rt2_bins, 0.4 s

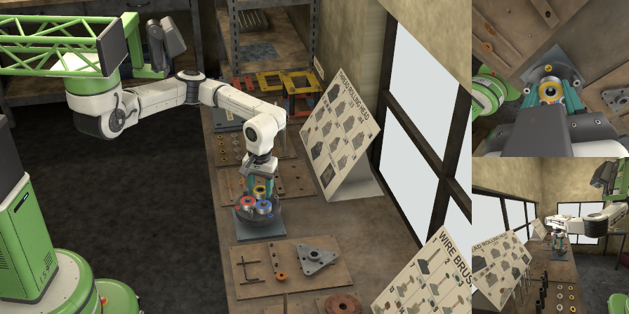R 737 118 911, -2 1 -100, 98 -22 -2, 47. Base. Camera 944 -1156 1962, -17 80 -58, 98 18 -5

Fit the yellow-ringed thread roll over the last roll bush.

0 128 128 121 126 127 128 155 128 128 128
